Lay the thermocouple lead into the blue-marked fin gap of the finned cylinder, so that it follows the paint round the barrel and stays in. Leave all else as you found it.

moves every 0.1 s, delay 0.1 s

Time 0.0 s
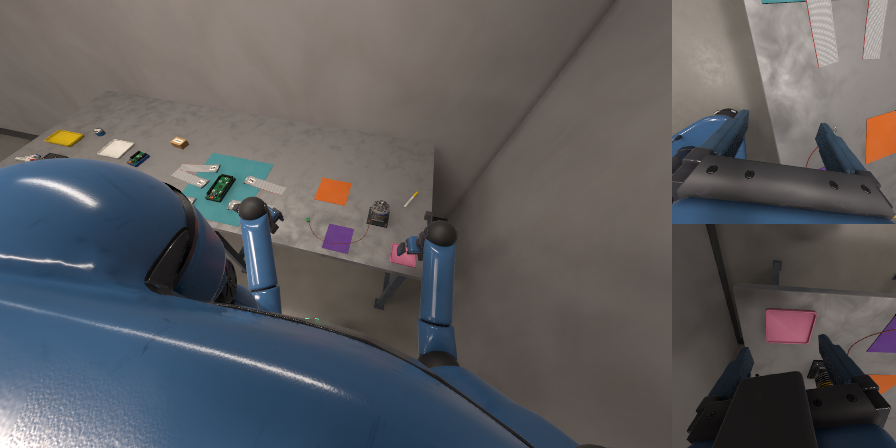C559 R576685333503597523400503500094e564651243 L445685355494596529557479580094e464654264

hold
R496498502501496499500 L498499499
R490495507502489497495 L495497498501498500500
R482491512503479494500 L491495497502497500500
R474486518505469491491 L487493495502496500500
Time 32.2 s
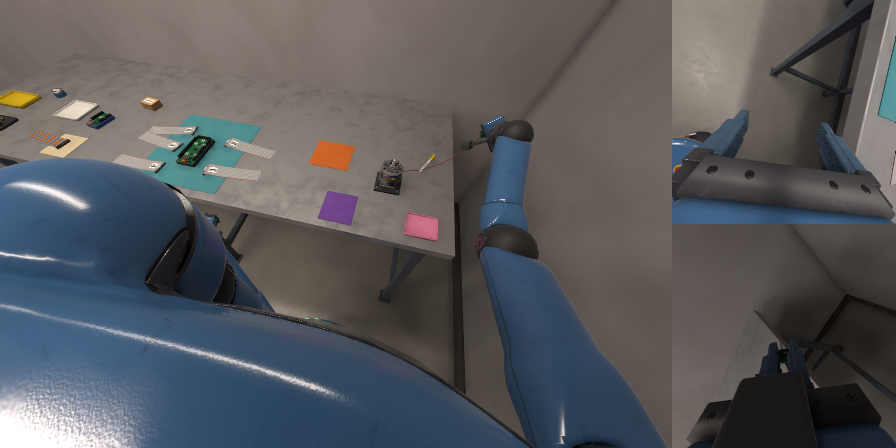C559 R632621420527554580555559442015e589600298 L404662335468587538515465592094e467654261

R466474521500487487500
R465477520499487487500
R462481518499487487500
R461484516499487487500
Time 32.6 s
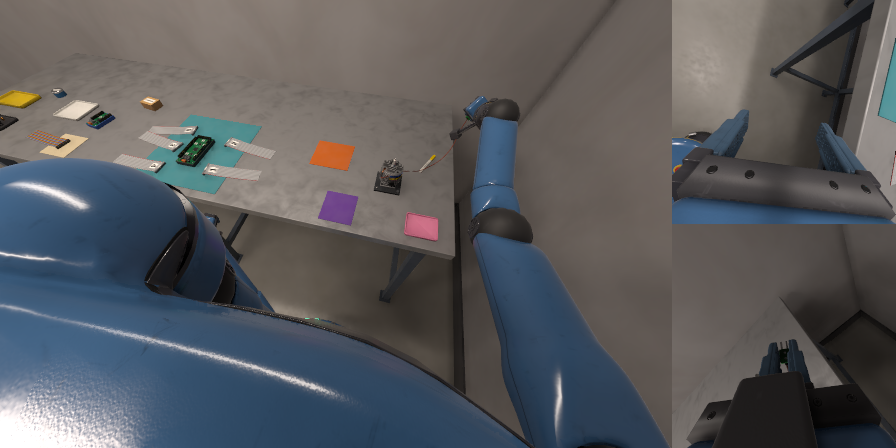C559 R616611429521550584577545454015e583594303 L404662335468587538515465592094e467654261

R460485515498487487500
R459487513498488487500
R459488512498488487500
R459490510498487487500
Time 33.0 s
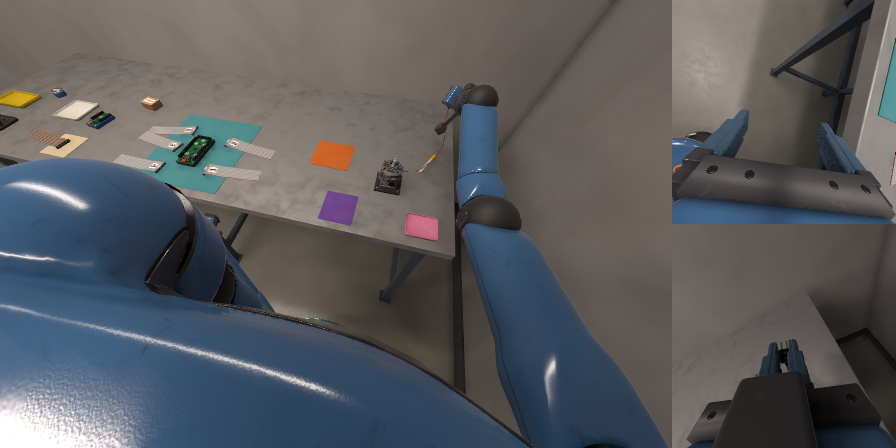C559 R598605435514549586592527470015e576589306 L405662335468587538515465592094e467654261

R459490508498487487500
R458493506498487487500
R459493505499487487500
R460495504499488487500
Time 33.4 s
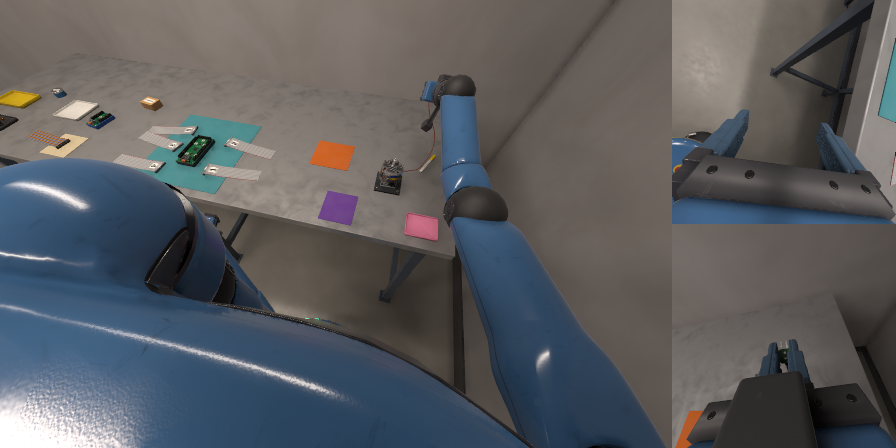C559 R579602438507548587599506489015e569586308 L405662335468587538515465592094e467654261

R460497503499488487500
R462499501500487487500
R465500500500487488500
R464500500500487488500
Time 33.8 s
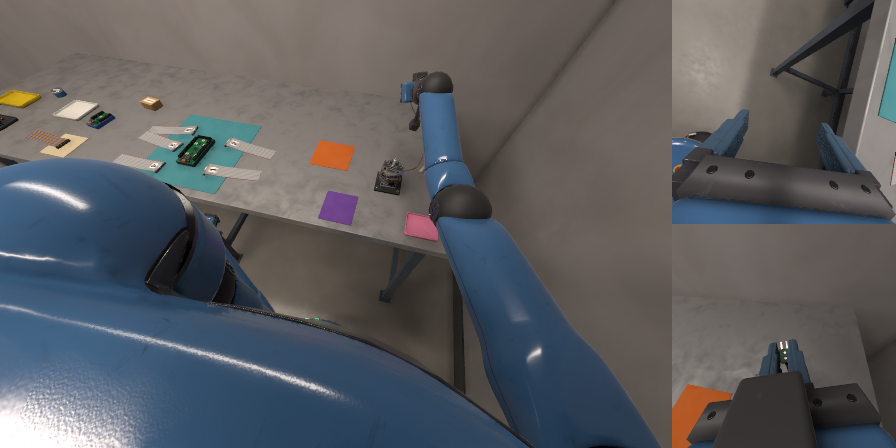C559 R562601438499548588599486508015e562586308 L405662335468587538515465592094e467654261

R462499499500486488500
R455501497501485491500
R450502495501484494500
R448505493500483495500
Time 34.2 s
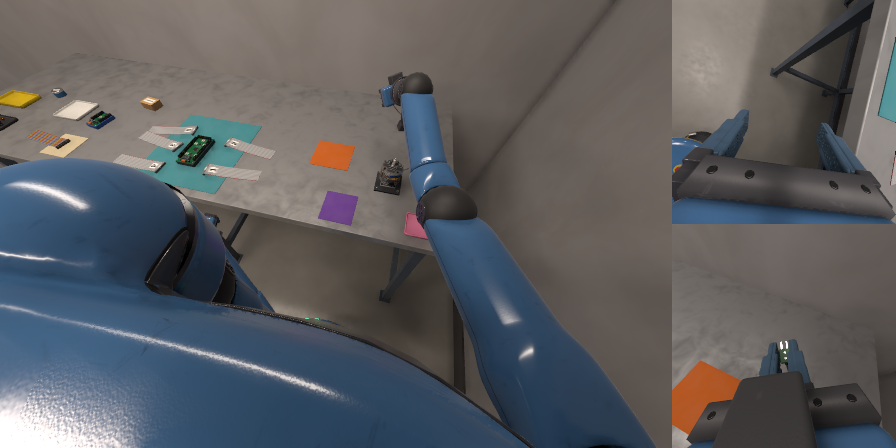C559 R542602437487548587591472530015e556587307 L405662335468587538515465592094e467654261

R449507490500482497500
R449509487500482500500
R448510484499482502500
R449511482497483504500
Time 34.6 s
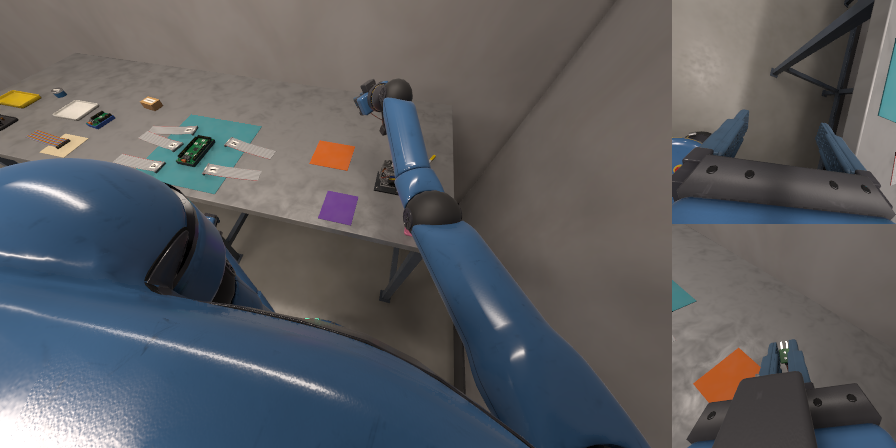C559 R519606431465549580579471553015e550589306 L404662335468587538515465592094e467654261

R450512479496484506500
R451514475497485508500
R453515472498485509500
R457516469499485509500
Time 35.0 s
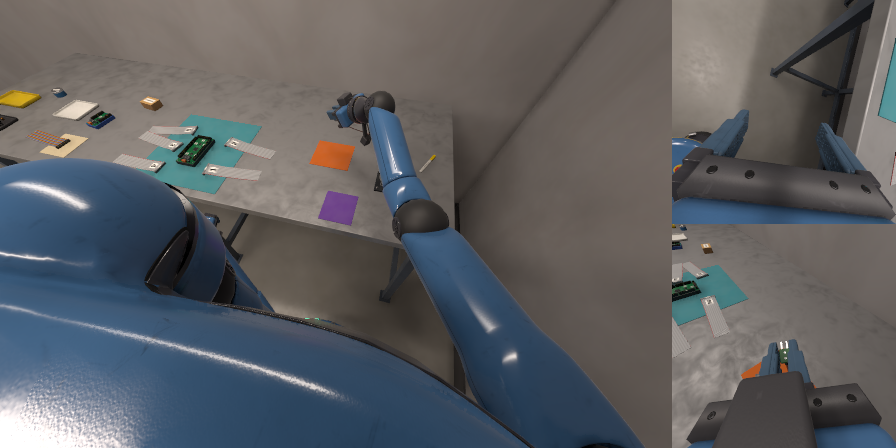C559 R497612421442547566567481572015e546595304 L405662335468587538515465592094e467654261

R462517465499486509500
R469520460496489507500
R478523457494491504500
R486526455492493500500
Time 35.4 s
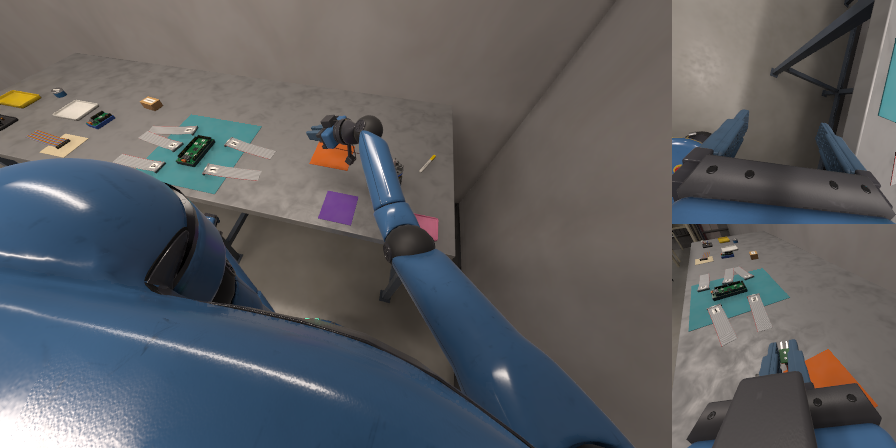C559 R484621403427544553555491583015e544610296 L405662335468587538515465592094e467654261

R492526457491495497500
R497523464491497496500
R500519472493499496500
R501511485496500498500
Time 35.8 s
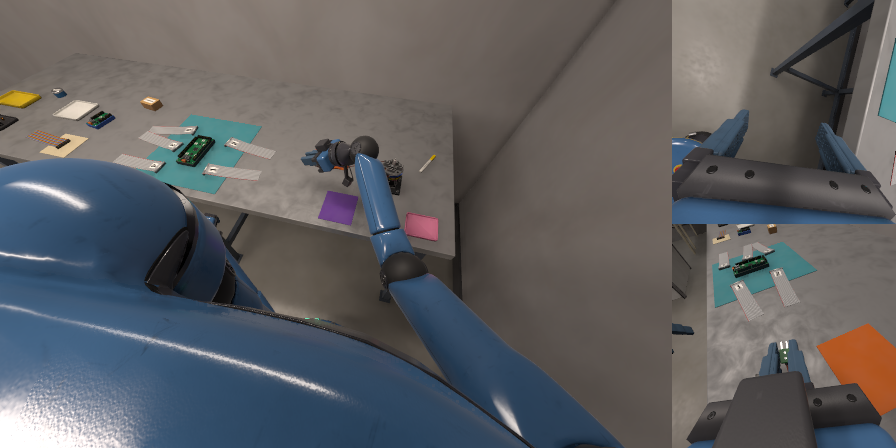C559 R481631387427553543550499586015e544621287 L404662335468587538515465592094e467654261

hold
R501500500
hold
R500500500
hold
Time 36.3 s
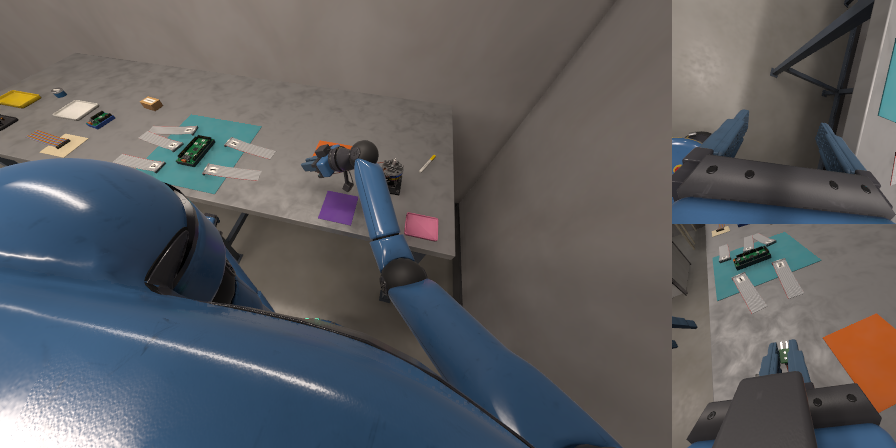C559 R481632386427554542550500586015e544622287 L404662335468587538515465592094e467654261

R499500500
R497500500
R495499500
R494499499
R494500499
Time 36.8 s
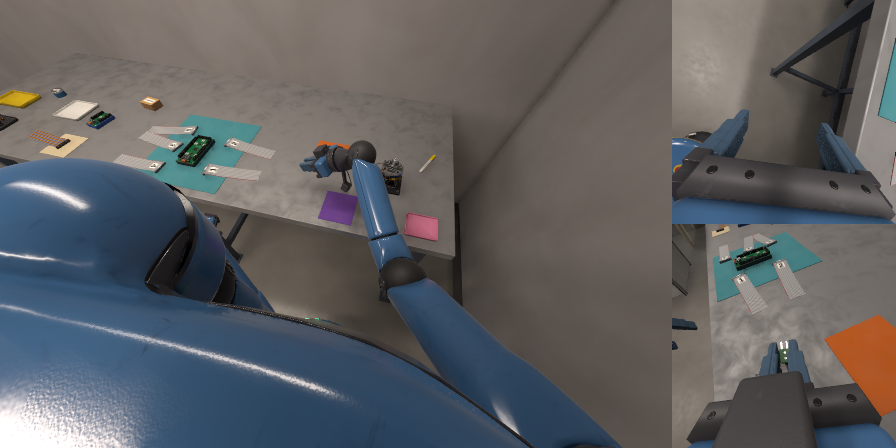C559 R479632386427554542550500586015e543622287 L405662335468587538515465592094e467654261

R495500500
R495499500
R494499499
R493500499
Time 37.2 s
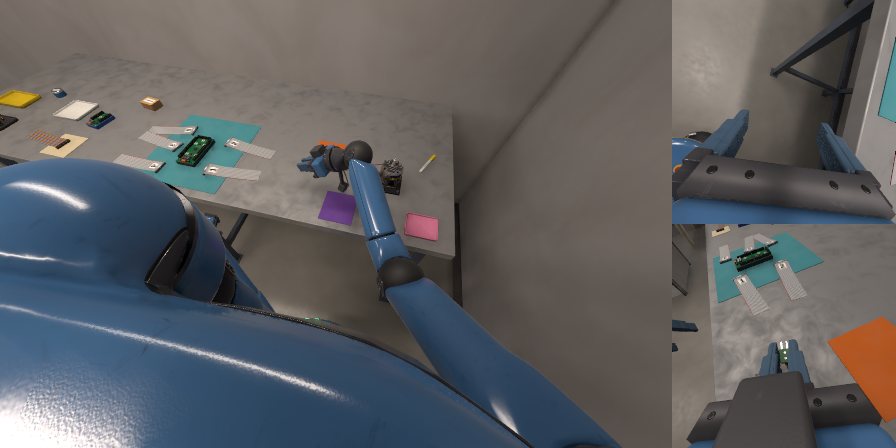C559 R477632386428554543551500586015e542621287 L404662335468587538515465592094e467654261

R492500499
R500500500500500500500
R501499499
L500500500
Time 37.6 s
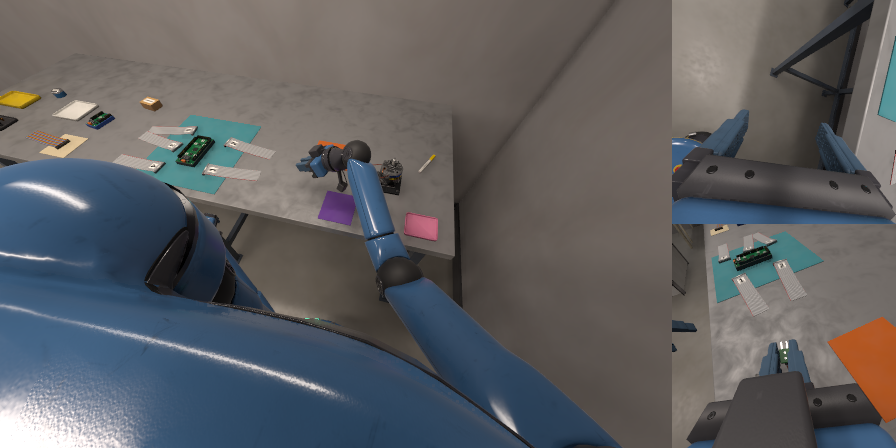C559 R477632386428555543551500586015e541621287 L404662335468587538515465592094e467654261

hold
L500500500
R498500500
hold
R500504499499499499500
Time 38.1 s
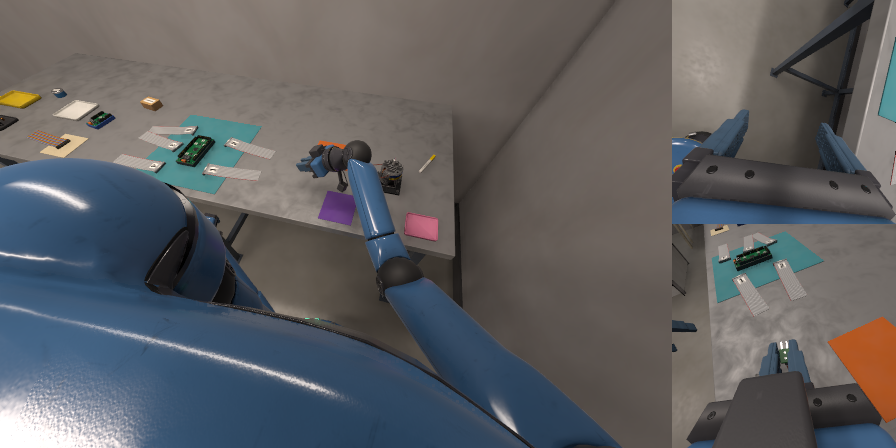C559 R477632386428555543551500586015e541621287 L404662335468587538515465592094e467654261

R503510499498499497500
R505518500497500495500
R507525501496500494500
R509527500496500494500
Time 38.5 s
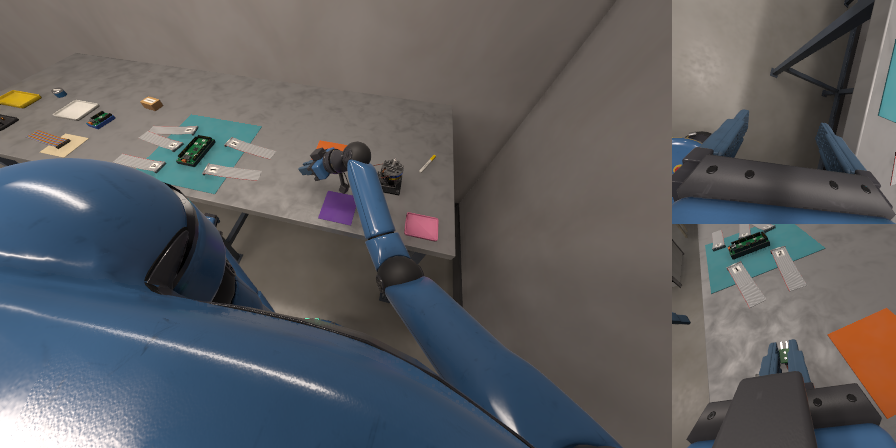C559 R480640386432561540550500587015e542620288 L405662335468587538515465592094e467654261

R509526500496500494500
R507521500497500495500
R504514501499500497500
R502509500499500498500
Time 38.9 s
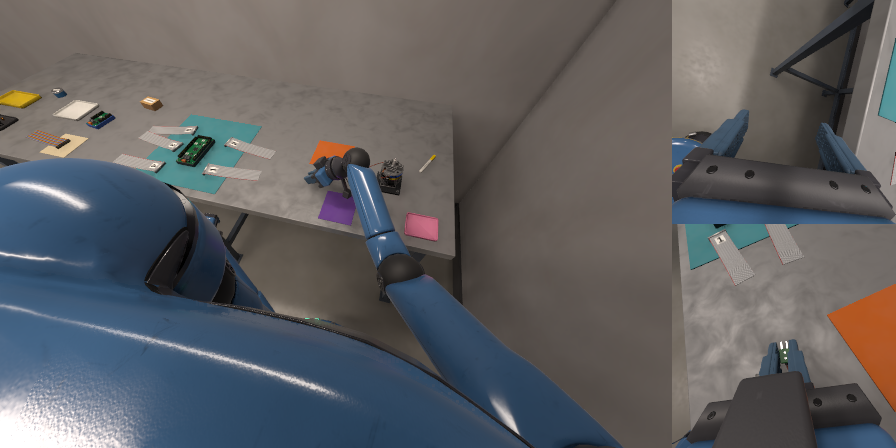C559 R482649386436567537550500587015e542620288 L405662335468587538515465592094e467654261

R501506500
R500503500
hold
hold
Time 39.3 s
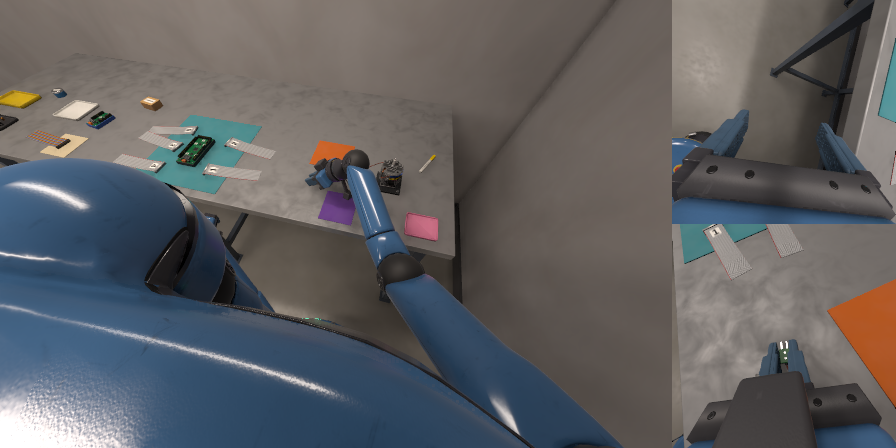C559 R483650386436568537550500587015e542619289 L405662335468587538515465592094e467654261

R500502500500500500519
hold
hold
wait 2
R499502498
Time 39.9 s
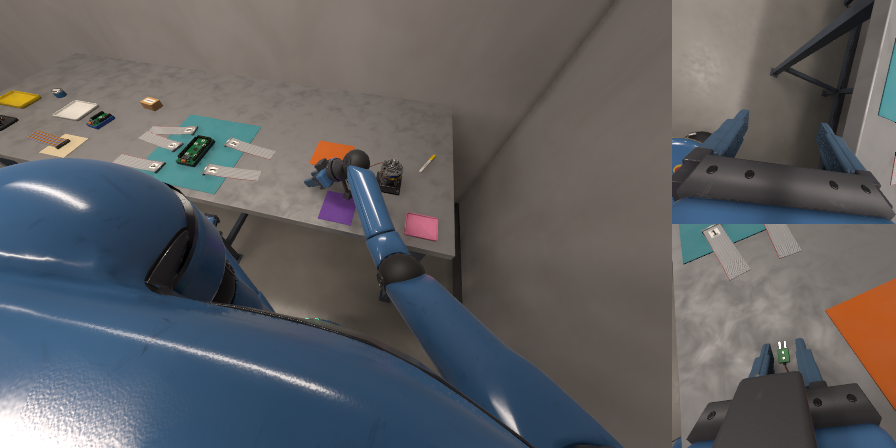C559 R483650387436568537550500586033e542619288 L404662335468587538515465592094e467654261

hold
hold
R499500499499501499507
R501493498499503499500
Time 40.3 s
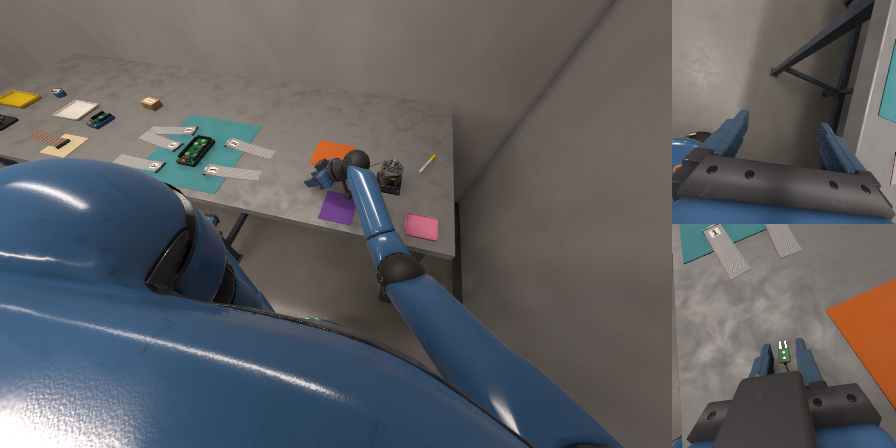C559 R483650386437568537551500586034e542619288 L404662335468587538515465592094e467654261

R502487498500506500510
R504487500499511500500
R506490499498515500515
R509489497499516499500
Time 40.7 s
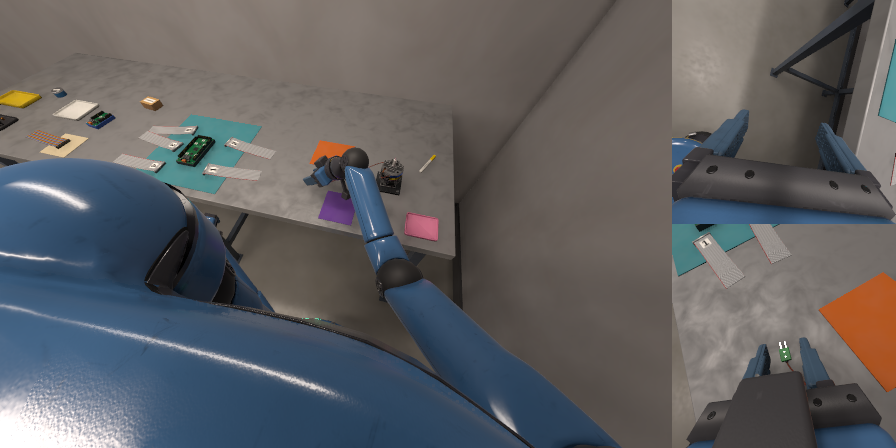C559 R485645386444569545564501577051e541623285 L405662335468587538515465592094e467654261

R515487493499517499510
R523483488498517499500
R531482482498517499510
R537483478498516499500
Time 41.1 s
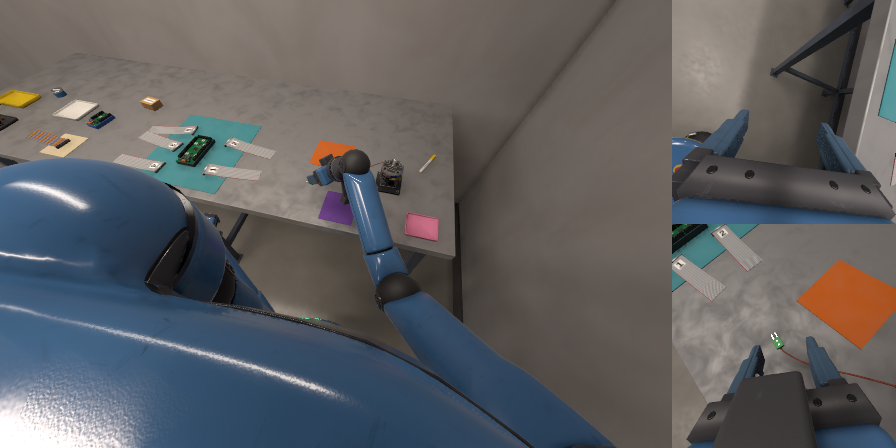C559 R495638381458571557582502558071e542630278 L405662335468587538515465592094e467654261

R540485477498516499510
R542486477498516499500
R543488476498516499510
R543489477498516499500
